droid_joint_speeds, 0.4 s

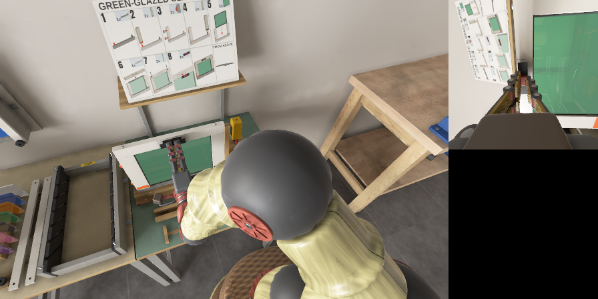R joints -38 -13 55 122 38 -80 80, 533 176 301, 100 0 5, 5 0 -100, 11. Torso joints 169. Base. Head -19 52. Camera 46 169 874, 59 -20 -78, -32 -95 0

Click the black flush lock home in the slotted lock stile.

[0.00, 0.00, -0.04, 0.01, 0.04, 0.08, -0.04, 1.00, 0.000, 0.000, 0.000, 0.000, 0.00, 0.00]
